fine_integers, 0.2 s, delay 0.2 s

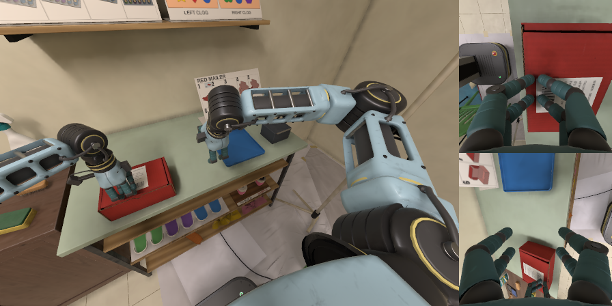R 482 -153 210, 51 -2 -86, -86 3 -51, 69, tips 19 -43 131, 19 43 131, -19 43 131, -19 -43 131. L 524 138 101, 1 0 -100, 100 -3 1, 4, tips 19 11 130, 19 -9 130, -19 -10 130, -19 11 130. Base. Head -29 45. Camera 122 -19 550, 62 -36 -70, -48 -87 1
48168,-15303,20959,-18945,19572,-5303,6929,1863,-4269,13129,1857,4280,13090,-1857,4273,13094,-1857,-4289,13122,52366,13762,10127,22526,21777,83,431,1858,1124,13048,1857,-927,12970,-1857,-963,12979,-1857,1092,13050,0,0,0,-5062,7771

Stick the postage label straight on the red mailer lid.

50806,-12036,16662,-18399,16792,-3578,4020,1863,-2621,13137,1857,2669,13099,-1857,2661,13103,-1857,-2677,13130,52409,13708,11254,22583,21825,62,1796,1858,1524,13248,1857,-1941,13381,-1857,-1766,13379,-1857,1392,13250,16,1,1,-5034,7786
